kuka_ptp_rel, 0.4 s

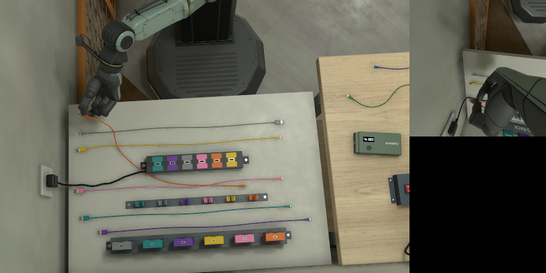R joints 53 -6 117 21 -64 161, 459 -388 989, 84 -54 -5, 0 10 -100, 1, tips 24 42 129, 24 70 130, 8 54 77, -14 51 68. Torso joints 733. Base. Camera 797 -62 2269, -20 2 -98, 6 100 0

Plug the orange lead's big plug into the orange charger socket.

GRIP(0.0)
